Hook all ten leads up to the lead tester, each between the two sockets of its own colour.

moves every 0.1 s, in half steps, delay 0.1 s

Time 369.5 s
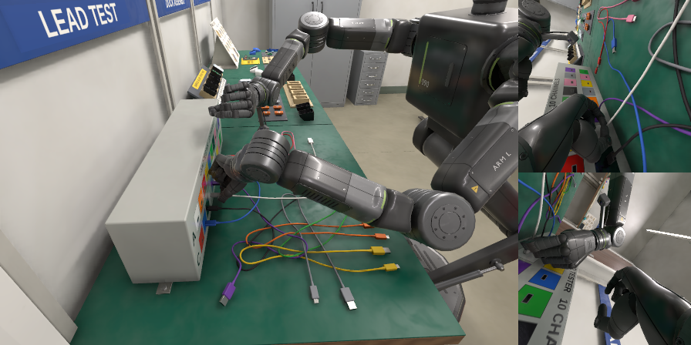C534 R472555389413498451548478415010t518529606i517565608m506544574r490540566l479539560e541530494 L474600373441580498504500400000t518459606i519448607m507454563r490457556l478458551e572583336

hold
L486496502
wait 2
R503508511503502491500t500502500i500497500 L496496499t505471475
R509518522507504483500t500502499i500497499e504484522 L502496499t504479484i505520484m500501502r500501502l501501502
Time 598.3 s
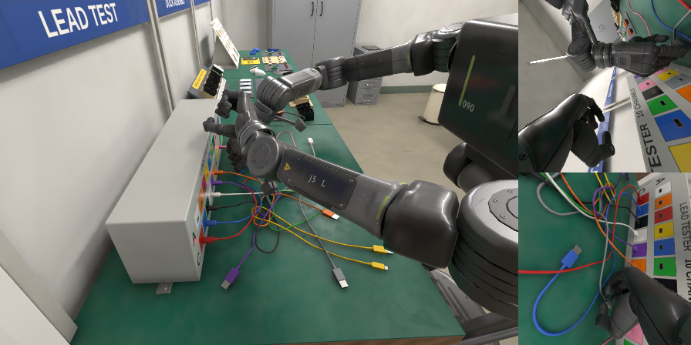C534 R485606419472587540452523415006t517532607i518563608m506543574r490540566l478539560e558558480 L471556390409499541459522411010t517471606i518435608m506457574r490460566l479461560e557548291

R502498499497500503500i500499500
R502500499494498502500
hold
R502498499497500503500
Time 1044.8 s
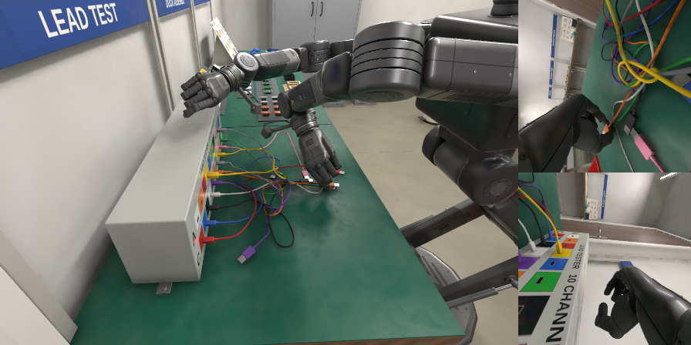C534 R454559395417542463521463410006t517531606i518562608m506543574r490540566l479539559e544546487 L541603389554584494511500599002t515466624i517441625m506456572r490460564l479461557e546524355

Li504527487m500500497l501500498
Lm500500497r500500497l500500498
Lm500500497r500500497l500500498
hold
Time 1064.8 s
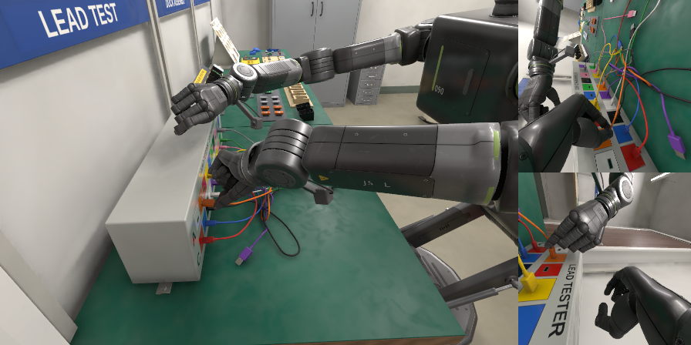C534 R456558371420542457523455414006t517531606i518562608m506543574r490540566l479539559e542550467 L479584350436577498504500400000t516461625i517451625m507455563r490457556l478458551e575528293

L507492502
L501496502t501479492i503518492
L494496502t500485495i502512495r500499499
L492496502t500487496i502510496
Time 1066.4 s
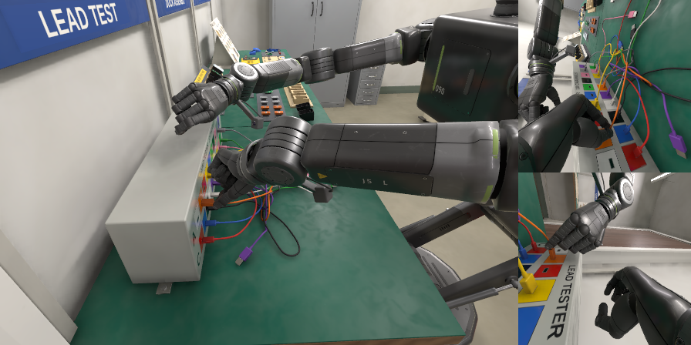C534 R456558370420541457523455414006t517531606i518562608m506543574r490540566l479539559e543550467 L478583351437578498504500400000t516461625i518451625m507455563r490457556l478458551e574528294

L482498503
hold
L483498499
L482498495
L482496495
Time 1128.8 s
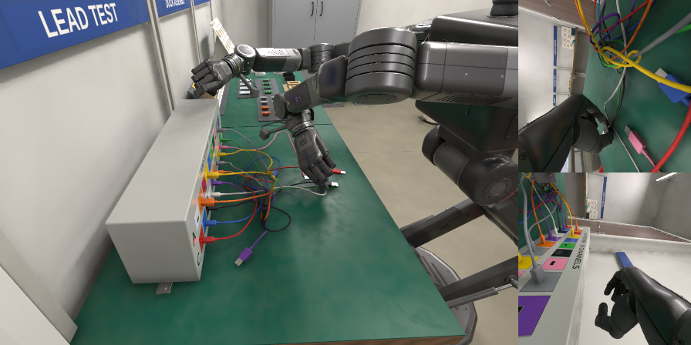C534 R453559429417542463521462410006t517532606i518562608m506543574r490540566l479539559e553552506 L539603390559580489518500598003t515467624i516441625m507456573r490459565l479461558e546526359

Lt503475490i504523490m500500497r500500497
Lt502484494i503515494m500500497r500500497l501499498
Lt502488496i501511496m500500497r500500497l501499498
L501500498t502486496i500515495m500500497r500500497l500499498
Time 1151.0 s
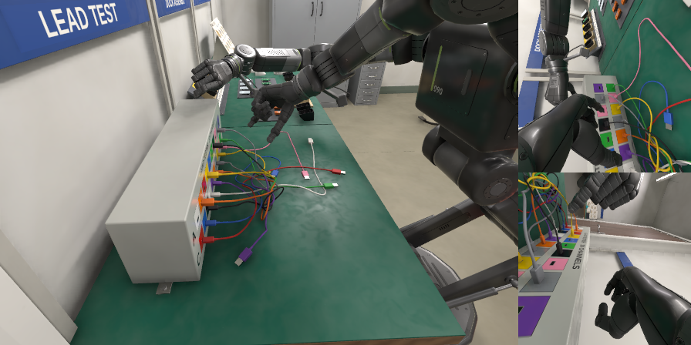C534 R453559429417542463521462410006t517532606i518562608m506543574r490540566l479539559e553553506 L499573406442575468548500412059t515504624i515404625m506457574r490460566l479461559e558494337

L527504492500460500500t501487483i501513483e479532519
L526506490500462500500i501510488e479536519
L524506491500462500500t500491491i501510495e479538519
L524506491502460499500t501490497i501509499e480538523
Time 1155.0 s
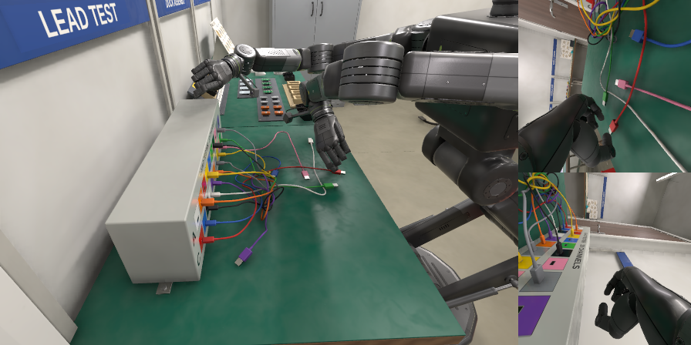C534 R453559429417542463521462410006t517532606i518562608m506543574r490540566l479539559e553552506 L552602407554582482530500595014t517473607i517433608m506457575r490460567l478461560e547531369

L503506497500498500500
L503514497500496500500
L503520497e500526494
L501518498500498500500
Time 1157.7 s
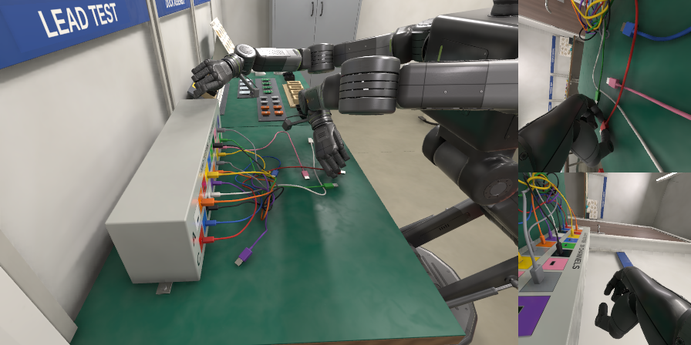C534 R453559429417542463521462410006t517532606i518562608m506543574r490540566l479539559e553552506 L552608407555582484528500596004t517467605i518439607m507457572r490460564l479461558e547536369

Lm500500497r500500497l500500498
Lm500500497r500500497l500500498
hold
Lm500500497r500499497l500499498
hold
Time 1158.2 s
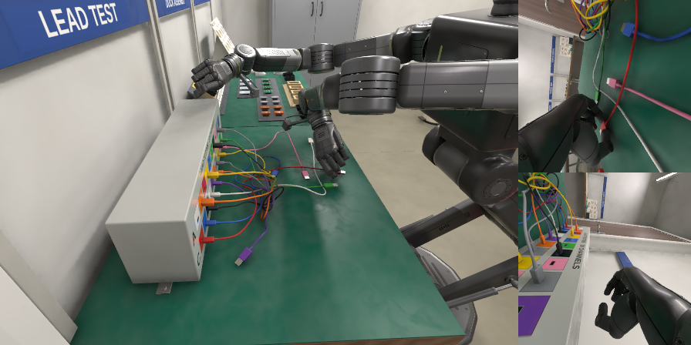C534 R453559429417542463521463410006t517532606i518562608m506543574r490540566l479539559e553552506 L552608407555582484528500596004t517467606i518439607m507456567r491460559l479460553e547536369

L504500499i502509496m500500497l500499498
L504496499m500499498r499499499
L504492499
L504486499
L501482498t501495497i500506497m500499499r500499499l500499499
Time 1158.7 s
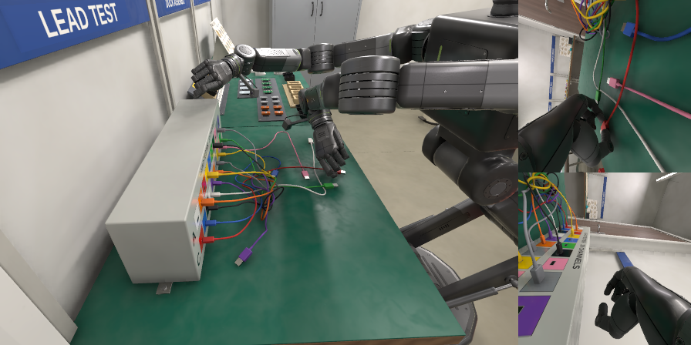C534 R453559429417542463521462410006t517532606i518562608m506543574r490540566l479539559e553552506 L552607407555582484528500596004t517467606i519440607m507456564r490459557l479459552e547536369

L501480498t501497499i500504499
L501482498r500499499e501484502
L502482499r500499500e501482502
L502486499m500500501l500500501e501486502
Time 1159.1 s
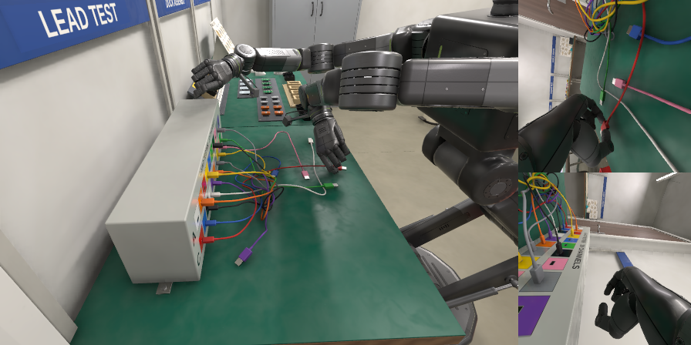C534 R453559429417542463521463410006t517532606i518562608m506543574r490540566l479539559e553552506 L552604407555582484528500596005t518467606i518440608m507455563r490458556l478458551e547534368

hold
hold
hold
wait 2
L492496480500492500500
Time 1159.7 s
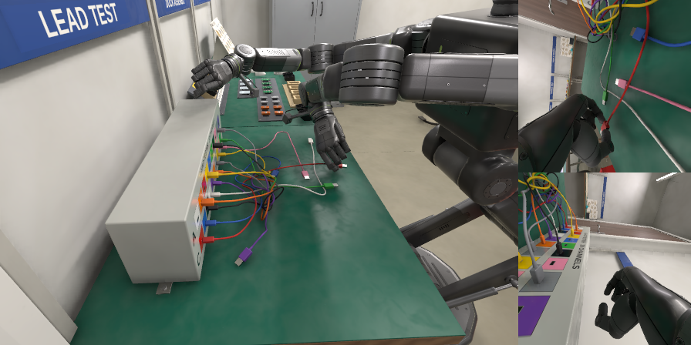C534 R453559429417542463521463410006t517532606i518562608m506543574r490540566l479539559e553552506 L552602407555582484528500596005t518467606i518440608m507455564r490457556l478458552e547532368

L481492458500482500500
L471490440500474500500
L471492438500474500500e496480447
L474494447500476500500e500468465
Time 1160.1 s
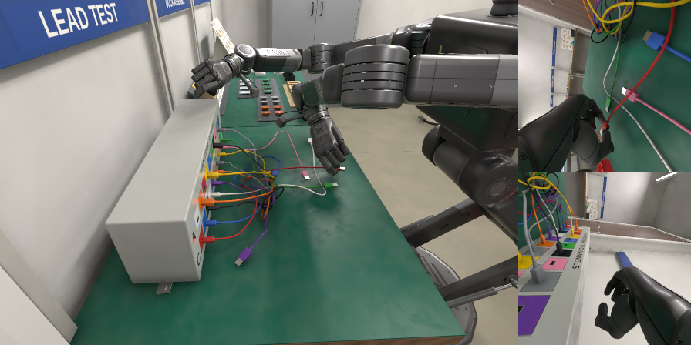C534 R453559429417542463521462410006t517532606i518562608m506543574r490540566l479539559e553552506 L549601400556582489518500598005t518467606i518440608m507455564r490457556l478458552e546531361

L480494460500482500500e502466479
L489494476500486500500e503476489
L495498485500490500500e501486496
L499500490500490500500e501494496
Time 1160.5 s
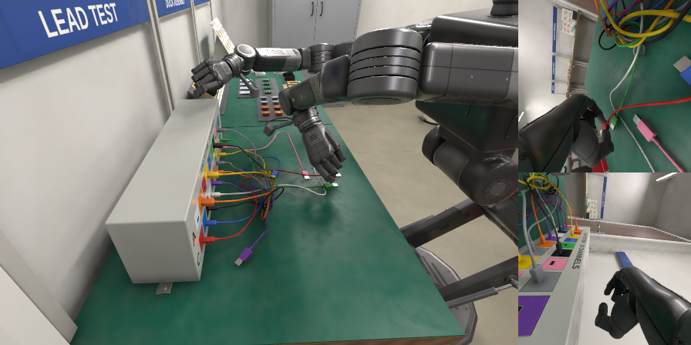C534 R453559429417542463521463410006t517532606i518562608m506543574r490540566l479539559e553552506 L545601392557582497505500600005t518467606i518440608m507455564r490457556l478458552e546525355

L497502490500490500500
L497500490501490502500
L500502492500492500500
hold
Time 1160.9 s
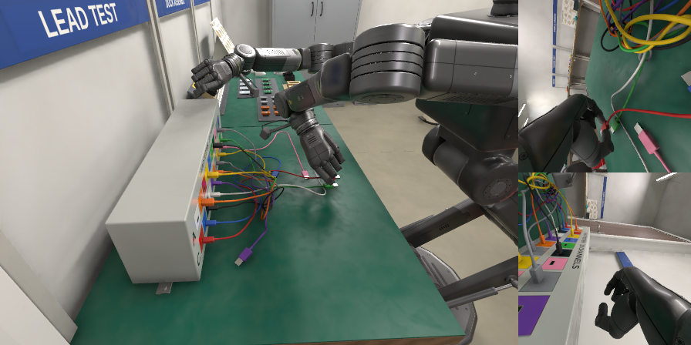C534 R453559429417542463521462410006t517532606i518562608m506543574r490540566l479539559e553552506 L544601391557582501498500600005t518467606i518440608m507455564r490457556l478458552e546525354

L501498498500498500500
hold
hold
hold
L500500487500508500500
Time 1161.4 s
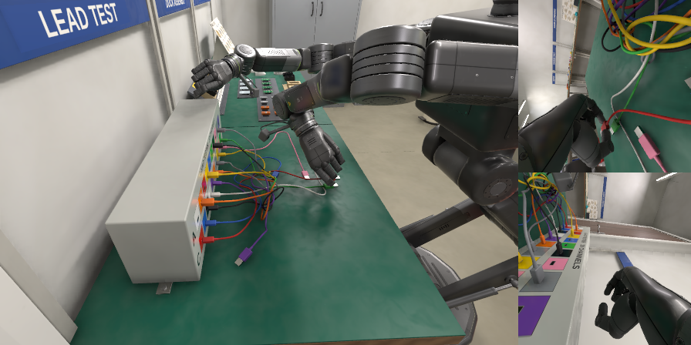C534 R453559429417542463521462410006t517532606i518562608m506543574r490540566l479539559e553552506 L544601391557582503496500600005t518467606i518440608m507455564r490457556l478458552e546525353

L501502475500516500500
L500502466500522500500t499497498i501504497
L500502465500524500500
L498502465500526500500
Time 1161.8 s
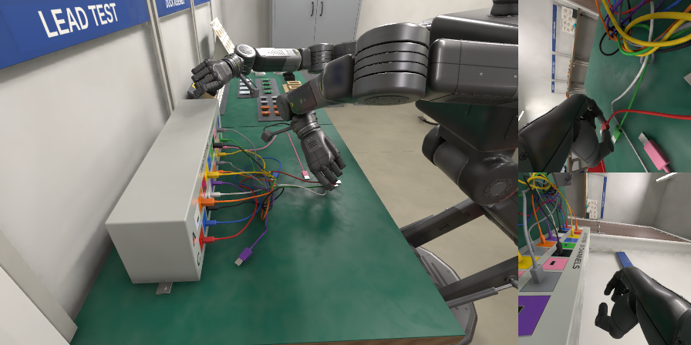C534 R453559429417542463521462410006t517532606i518562608m506543574r490540566l479539559e553552506 L543602386557582496507500600005t517467606i518440608m507455564r490457556l478458552e546524351

L500504465500526500500
L500504466501522502500
L499502469501518502500
L497500470500514500500
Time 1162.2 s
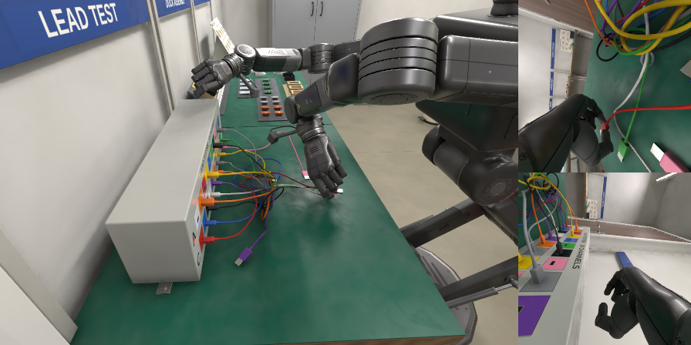C534 R453559429417542463521462410006t517532606i518562608m506543574r490540566l479539559e553552506 L543603379556582487523500597005t517467606i518440607m507455564r490457556l478458552e547522348

L498500467498514501500
L498502467498512501500
L500500473500510500500
L502498491500500500500
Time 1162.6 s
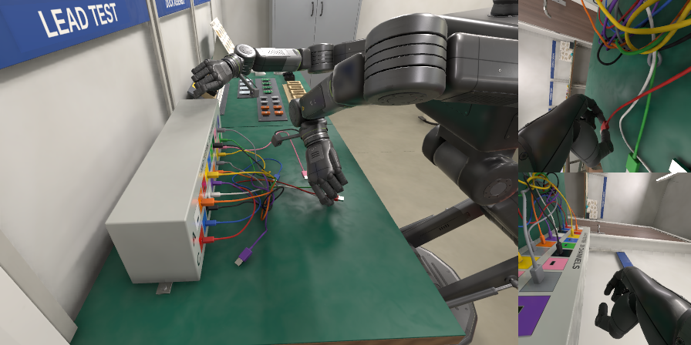C534 R453559429417542463521462410006t517532606i518562608m506543574r490540566l479539559e553552506 L542603373554582482531500595005t517467606i518440607m507455564r490457556l478458552e547521344

L506498513500490500500
L508498527500480500500
L509496529500478500500
L508494527500478500500e497504518
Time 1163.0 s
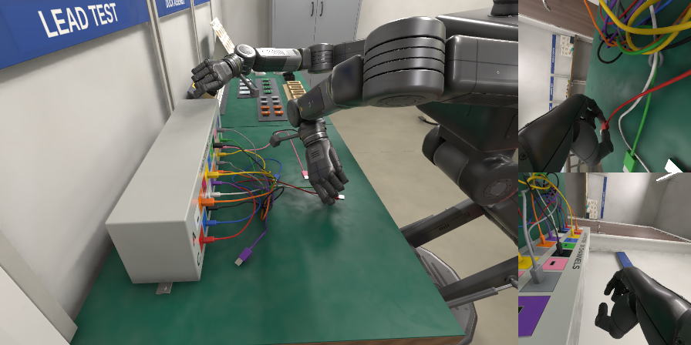C534 R453559429417542463521463410006t517532606i518562608m506543574r490540566l479539559e553552506 L543603375556582486524500597005t517467606i518440607m507455564r490457556l478458552e547522345

L508496527500480500500
L506496525501482502500
L505496524502484499500
L503498522502488499500
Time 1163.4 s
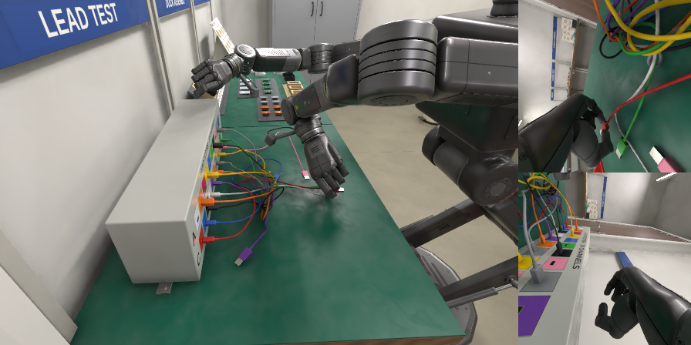C534 R453559429417542463521463410006t517532606i518562608m506543574r490540566l479539559e553552506 L544603381557582493511500599005t517467606i518440607m507455564r490457556l478458552e547523348

L503498522500490500500
L501498525500490500500
L501496525500490500500
L501498525500490500500
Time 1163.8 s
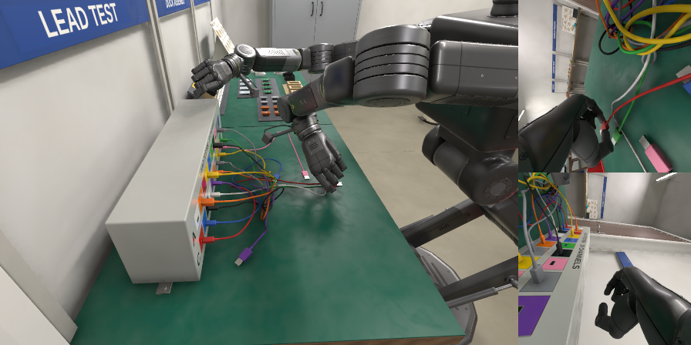C534 R453559429417542463521463410006t517532606i518562608m506543574r490540566l479539559e553552506 L544603386558582498503500600005t517467606i518440607m507455564r490457556l478458552e546525351

L502498520501490502500
L502498512
hold
L502498499
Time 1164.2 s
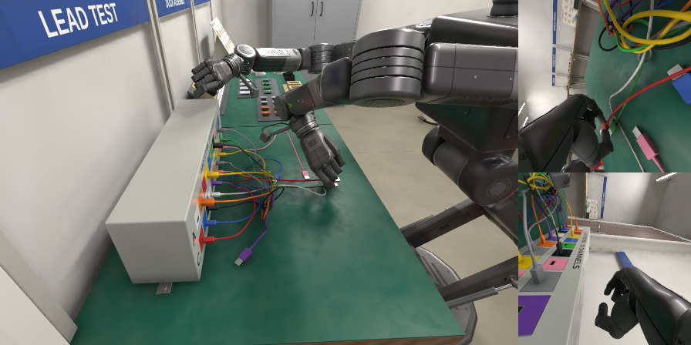C534 R453559429417542463521462410006t517532606i518562608m506543574r490540566l479539559e553552506 L544603390557582501498500600005t517467606i518440607m507455564r490457556l478458552e546526353

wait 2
L502502499500494500500
L502504499500488500500
L501506498500486500500
L501508498500488500500
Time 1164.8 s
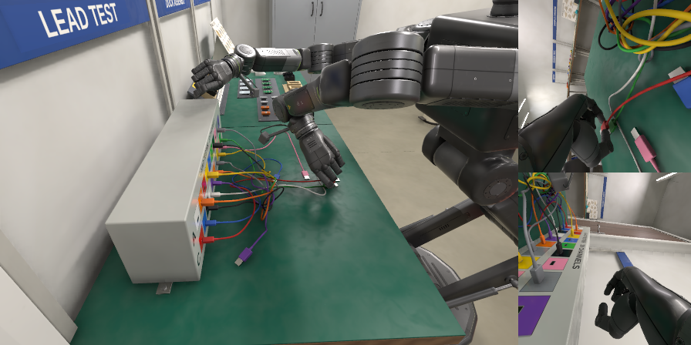C534 R453559429417542463521462410006t517532606i518562608m506543574r490540566l479539559e553552506 L544603391557582504493500600005t517467606i518440607m507455564r490457556l478458552e546527353

L501510498
L502510499
L502506499
hold
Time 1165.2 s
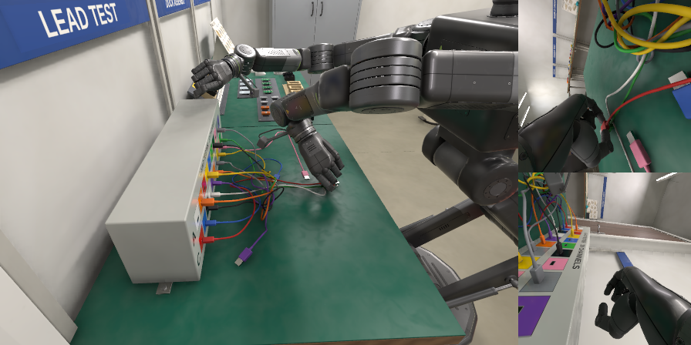C534 R453559429417542463521462410006t517532606i518562608m506543574r490540566l479539559e553552506 L544606391557582506489500599005t517467606i518440607m507455564r490457556l478458552e546528353

Lt501498500
hold
hold
Lt500498499i500502499
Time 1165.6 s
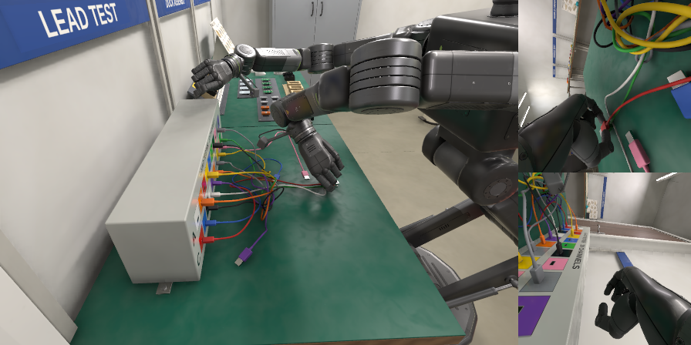C534 R453559429417542463521463410006t517532606i518562608m506543574r490540566l479539559e553552506 L544606391557582506489500599005t518467606i519440607m507455564r490457556l478458552e546529353

Lt500500499i500500501
Lt500501500i500499500
Lt500502500i500498500
Lt500503500i500497499
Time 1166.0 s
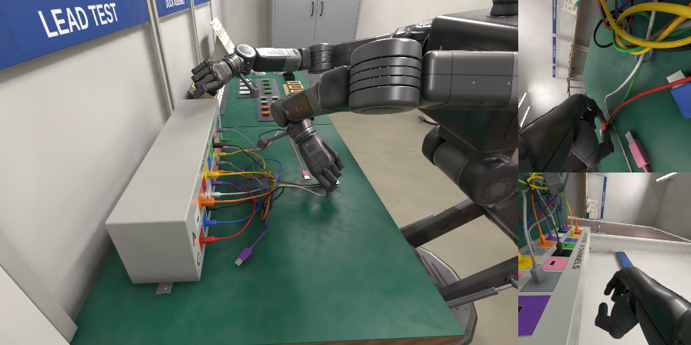C534 R453559429417542463521462410006t517532606i518562608m506543574r490540566l479539559e553552506 L544606391557582506489500599006t517468606i518439608m507455564r490457556l478458552e546529353

Lt500503500i500497500
Lt499505500i499495500m500501504r500501502l501502502
Lm500502507r500503504l500501503
Lt500502500i499497500m500501507r500502506l501502505
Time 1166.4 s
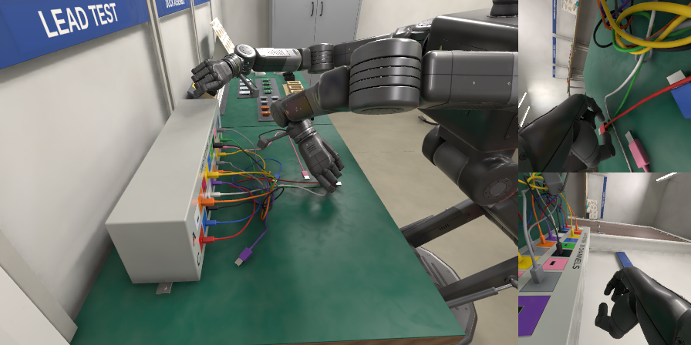C534 R453559429417542463521462410006t517532606i518562608m506543574r490540566l479539559e553552506 L544606391557582506489500599013t517473606i518434607m507456566r490458558l478459553e546529353

Lm500500506r500501504l500500503
Ll500500503
Lr500500502l500500502
Lm500500501r500500502
Lr500500502
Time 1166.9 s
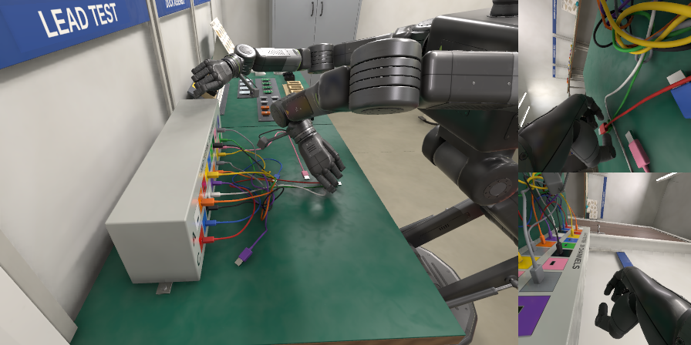C534 R453559429417542463521462410006t517532606i518562608m506543574r490540566l479539559e553552506 L544606391557582506489500599015t517474606i517432607m507456573r490460563l478460558e546529353

L501494498r500500502l501500501
L501490498
L502486499
L504484499l500501501
L501482498
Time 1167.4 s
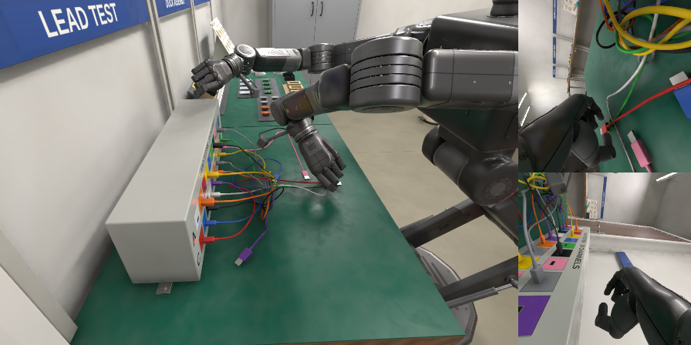C534 R453559429417542463521462410006t517532606i518562608m506543574r490540566l479539559e553552506 L544605391557582506489500599015t517474606i517432607m507456574r490460566l479460559e546528352

L501482498
L501484498
hold
hold
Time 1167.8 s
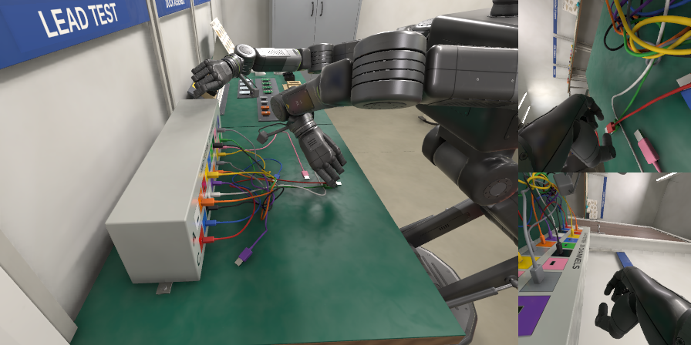C534 R453559429417542463521462410006t517532606i518562608m506543574r490540566l479539559e553552506 L544601391557582506489500599015t517474606i517432607m507456574r490460566l479461560e546526352

hold
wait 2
L502492499
L502484499
hold
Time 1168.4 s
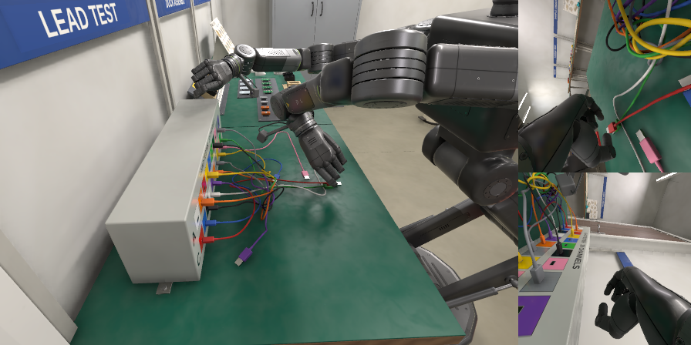C534 R453559429417542463521462410006t517532606i518562608m506543574r490540566l479539559e553552506 L544600391557582506489500599015t517474606i517432607m507456574r490460566l479461560e546526352

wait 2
Li500500501
Lt500503504i499496506
Lt501512514i498485515
Lt502526518i498471516
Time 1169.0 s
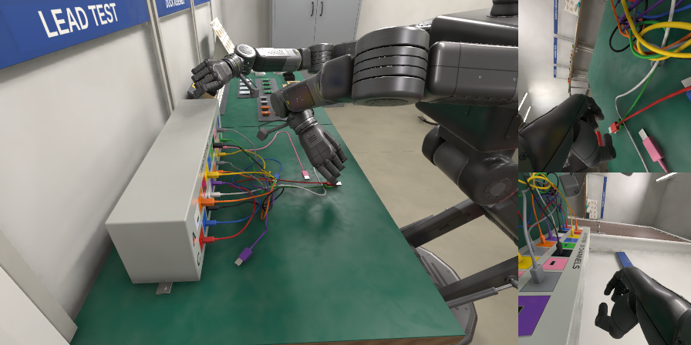C534 R453559429417542463521462410006t517532606i518562608m506543574r490540566l479539559e553552506 L544599391557582506489500599018t517476609i516429612m507456574r490460566l479461560e546525351

Lt499531512i499469508
Lt498525503
Lt497513498
hold
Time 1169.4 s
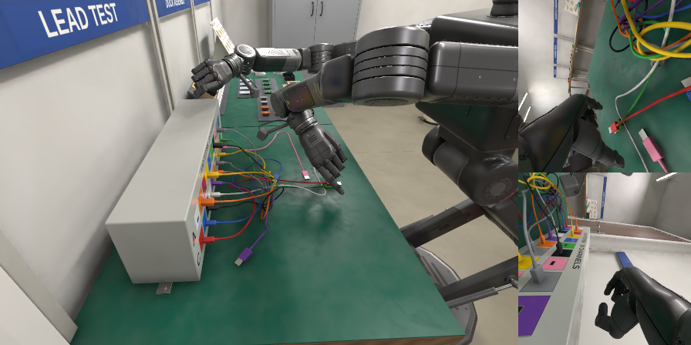C534 R453559429417542463521462410006t517532606i518562608m506543574r490540566l479539559e553552506 L544599391557582506489500599068t517509624i515395624m507456574r490460566l479461560e546525351

hold
hold
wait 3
L502492499502508499500t499495501i500505501
L498488501501516498500t499488502i500511502e501488516
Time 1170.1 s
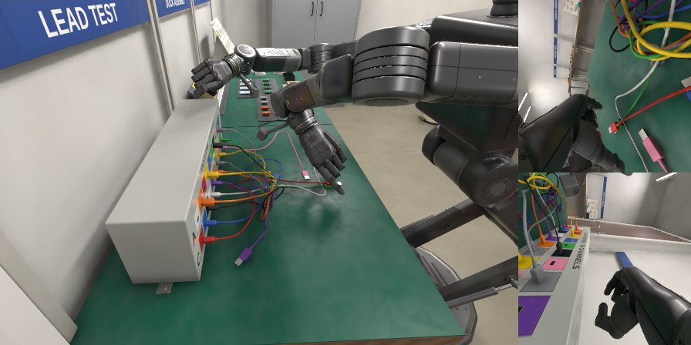C534 R453559429417542463521462410006t517532606i518562608m506543574r490540566l479539559e553552506 L544599391557582506489500599071t515512623i515395624m507456574r490460566l479461560e546525351

L496484501499524498500t500484501i500515501
L496482501499526496500t500487500i500513500
L498484501499524498500t500490500i500511500
L498488499501516498500t500489500i500512500
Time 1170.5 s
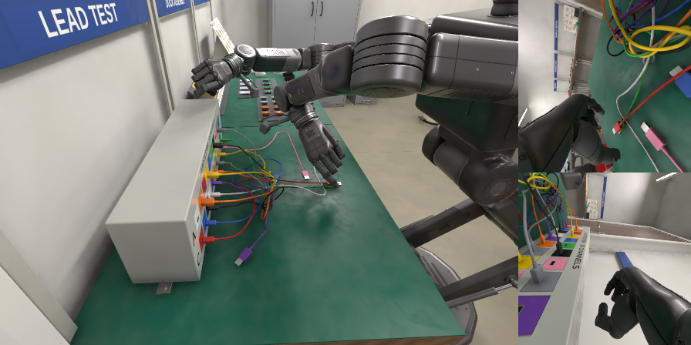C534 R453559429417542463521462410006t517532606i518562608m506543574r490540566l479539559e553552506 L543596391559581497505500600046t515495624i515412625m507456574r490460566l479461560e546522355

L499496498500508500500t500487500i500512500
L501500498500504500500t500489500i500512500
L502502499t500491500i500512500
L501502498t500491500i500505500
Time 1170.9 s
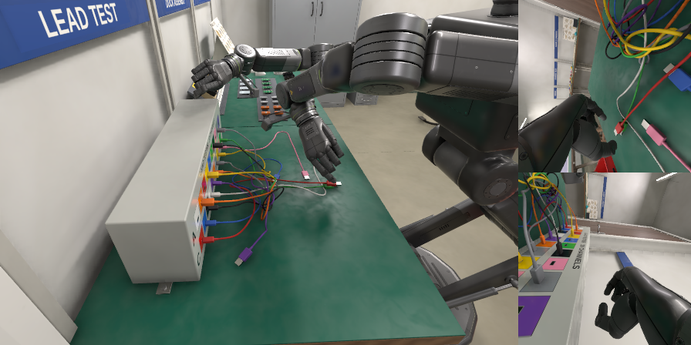C534 R453559429417542463521462410006t517532606i518562608m506543574r490540566l479539559e553552506 L542596391559581493511500599025t515481625i515427625m507456574r490460566l479461560e546521356

L501504498t500499500
Lt501487497i502516496m500500499r500500499l500500499
L502502499t500498500i500503500m500500501r500500501l501500500
L502502499t501491498i501507498m499500500r500500499l500500499
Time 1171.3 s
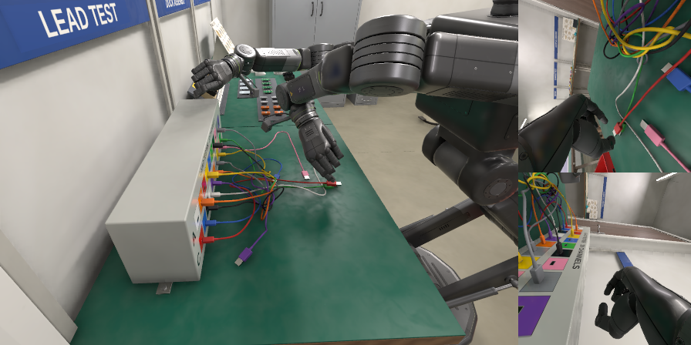C534 R453559429417542463521462410006t517532606i518562608m506543574r490540566l479539559e553552506 L542597391559580493511500599009t515471623i516439624m507456573r490460565l478461559e546522356

L502504499t500502501i499494502m500500501r500500501l501500500
hold
L501502498i499495501
L503502497
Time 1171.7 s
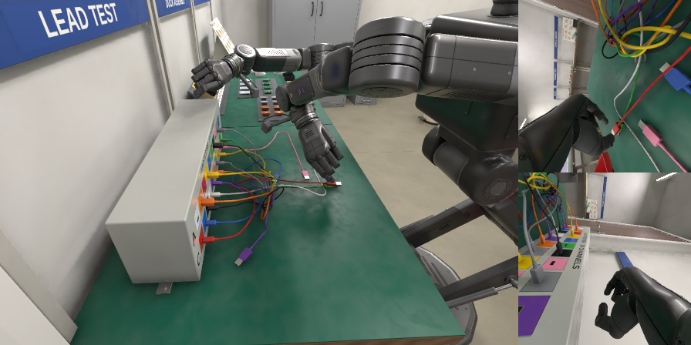C534 R453559429417542463521462410006t517532606i518562608m506543574r490540566l479539559e553552506 L542598391559580493511500599011t515472624i515435626m507456574r490460566l479461559e546523356

L503504497
L502504499
L502502499
L502502499
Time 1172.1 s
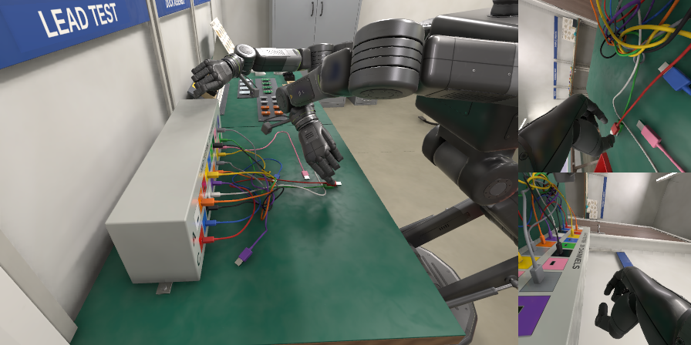C534 R453559429417542463521463410006t517532606i518562608m506543574r490540566l479539559e553552506 L542599391559581493511500599012t515472624i515434625m507456575r490460566l479461559e546523356

hold
L501502498
L502502499
L504504499
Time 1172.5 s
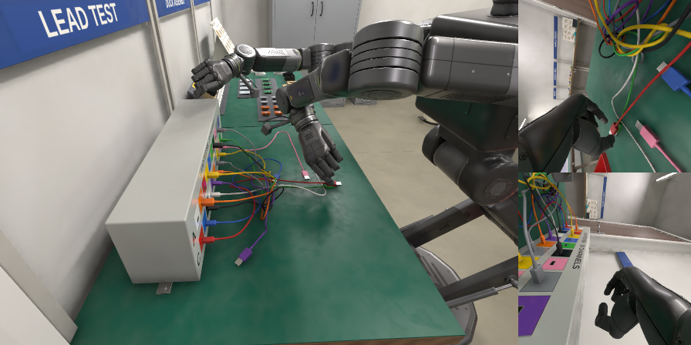C534 R453559429417542463521462410006t517532606i518562608m506543574r490540566l479539559e553552506 L542599391559581493511500599012t515472624i515434625m507456575r490460566l479461559e546524356

L504504499
hold
L501500498
hold
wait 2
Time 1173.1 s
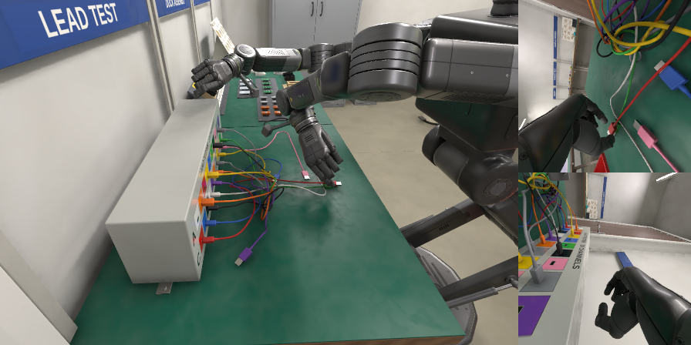C534 R453559429417542463521462410006t517532606i518562608m506543574r490540566l479539559e553552506 L542600391559581493511500599012t515472624i515434625m507456575r490460566l479461559e546524357

hold
L501504498
L501510498
L501514498
L501510498
L501506498
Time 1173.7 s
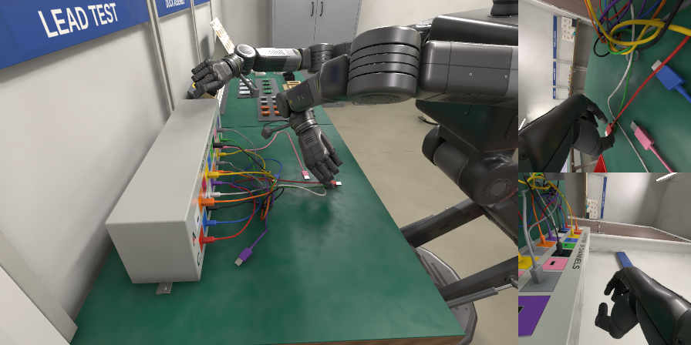C534 R453559429417542463521462410006t517532606i518562608m506543574r490540566l479539559e553552506 L542602391559580493511500599012t515472624i515434625m507456575r490460566l479461559e546526357

L502502499
hold
hold
hold
